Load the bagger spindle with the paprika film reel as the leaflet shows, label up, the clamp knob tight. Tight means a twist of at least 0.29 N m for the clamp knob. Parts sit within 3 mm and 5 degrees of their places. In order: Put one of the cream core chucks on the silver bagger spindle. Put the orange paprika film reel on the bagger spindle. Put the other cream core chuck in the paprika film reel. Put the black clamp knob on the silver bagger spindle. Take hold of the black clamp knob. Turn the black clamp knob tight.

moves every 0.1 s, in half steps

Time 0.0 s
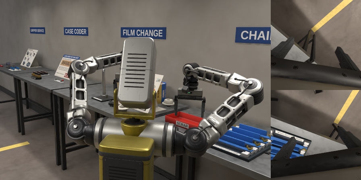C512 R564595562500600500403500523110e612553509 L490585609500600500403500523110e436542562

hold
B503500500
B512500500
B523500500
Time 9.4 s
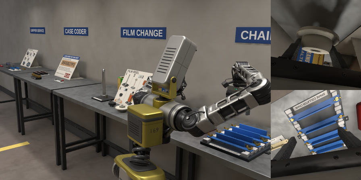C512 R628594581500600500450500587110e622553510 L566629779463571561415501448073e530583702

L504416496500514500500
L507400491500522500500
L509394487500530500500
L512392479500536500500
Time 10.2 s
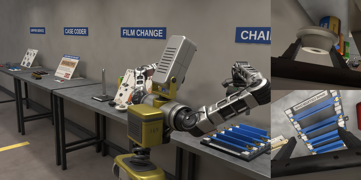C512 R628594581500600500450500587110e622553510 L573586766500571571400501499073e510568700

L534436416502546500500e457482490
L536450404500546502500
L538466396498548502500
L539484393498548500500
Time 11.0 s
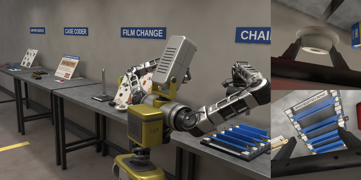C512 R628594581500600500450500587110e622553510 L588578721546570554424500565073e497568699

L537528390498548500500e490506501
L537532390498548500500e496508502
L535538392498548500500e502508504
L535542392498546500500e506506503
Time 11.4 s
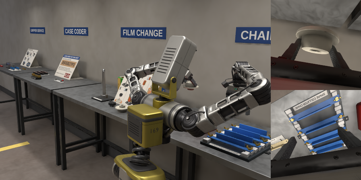C512 R628594581500600500450500587110e622553510 L596585697562570535452499588073e496569699

L533542394498542500500e514500503
L528544403498532500500e520496502
L524540417498524500500e524492502
L520534436498514500500
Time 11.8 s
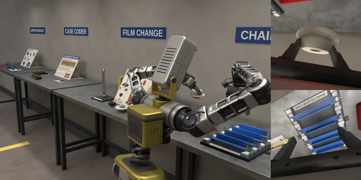C512 R628594581500600500450500587110e622553510 L601594677568570520472500596073e500568700

L514524456498508500500
L506514477
hold
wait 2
R500498500 L500496500
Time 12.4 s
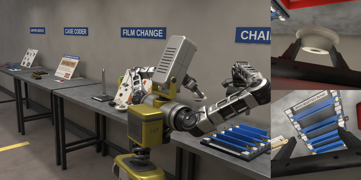C512 R628594581500600500450500587110e622553510 L603597673568571518475500597073e503567700

R500490500e500490500 L500488500e500488498
R500478500e500478500 L500476500e500474498
R500466500e500466500 L500466500e500464500
R500458500e500460500 L500458500e500460500
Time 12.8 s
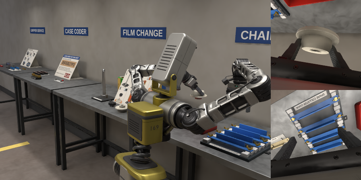C512 R628590581500600500450500587110e622548510 L603592673568571518474500597073e503563700

R500450500e498456502 L500448500e500456500
R500450500e498456500 L500448498e500456498
R500456498e500460500 L500456498e500458500
R500460498e500460500 L500460500e500460500
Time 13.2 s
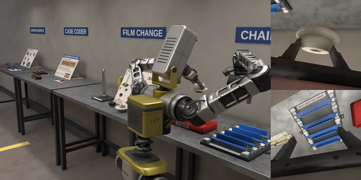C512 R628579580500600500450500587110e622539510 L603581673568571518474500597073e503553699

R500460500e500460500 L500458500e498460500
R498462500e500460500 L498460500e498462500
R500460500e500460500 L500460500e500460500
R500460500e500460500 L500458500e500460500
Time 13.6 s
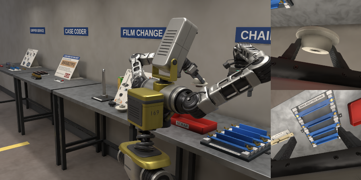C512 R628570580500600500450500587110e622530510 L603573673568571518474500597073e503544699

R500462500e500460500 L500460498e500460500
R500462500e500460500 L500460498e500460500
R500460500e500460500 L500460500e500460500
R500460500e500460500 L500460500e498460500
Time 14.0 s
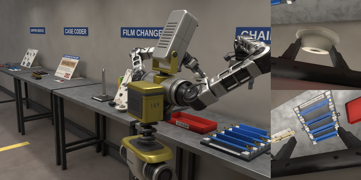C512 R628562581500600500450500587110e622521510 L603564673568571518474500597073e504536699

R500460500e500460500 L498460500e498462500
R500460500e500462500 L498460500e498462500
R500462500e500462500 L500460500e500462500
R500464500e500462500 L500460500e500462500
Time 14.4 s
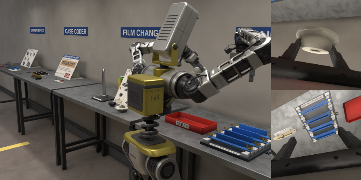C512 R628553581500600500450500587110e622513510 L603555673568571518474500597073e503527699

R500466500e502462498 L500464500e500462500
R500474500e502464498 L500474500e498464502
R500486498e502478498 L500486498e500478502
hold
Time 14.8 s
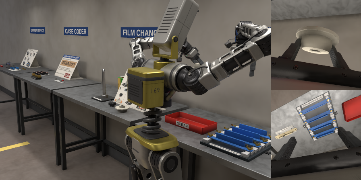C512 R628548580500600500450500587110e622505510 L603550673568571518475500597073e503520700

hold
hold
hold
hold
B499500502
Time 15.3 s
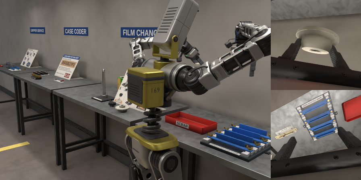C512 R628548580500600500450500587110e622506510 L603550673568571518474500597073e503520700

B497500507
R498498500 B493500514
B488500522
R498498500 L496496500 B484500531
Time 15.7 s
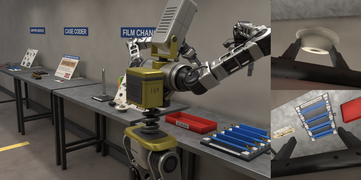C512 R626548583500600500447500585110e622506512 L597550675568571521471500596073e496520697

B481499539
R498500502 B477499545
L498498500 B474499551
B471498558
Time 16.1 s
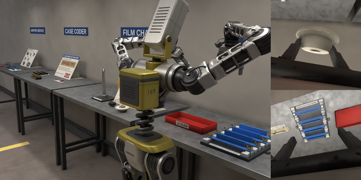C512 R616548591500600500436500577110e622506520 L574550678564571529458500591073e472520686

B468498564
B466498568
B464498572
B462497576
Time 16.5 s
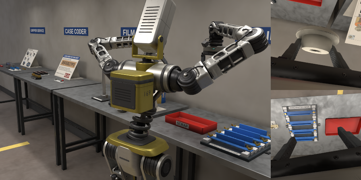C512 R598547600500600500421500562110e619505532 L540550677557571542440500580073e438520664

B460497579
L498498498502498500500 B460497581
B459497582
R500500500 B459497582
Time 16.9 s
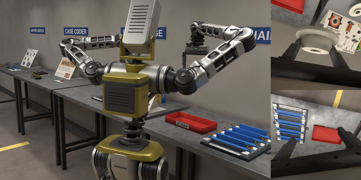C512 R576547606500600500409500541110e613505546 L501550666544570556422500563073e405521629

B459497581
B460497580
B461497578
B462497576
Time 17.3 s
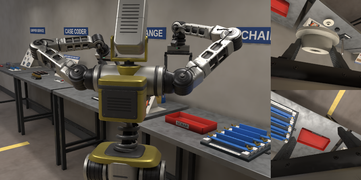C512 R553547607500600500401500517110e604505557 L466550646530570565409500542073e382521587

B464497572
L502498500 B466498567
B469498562
B472499557
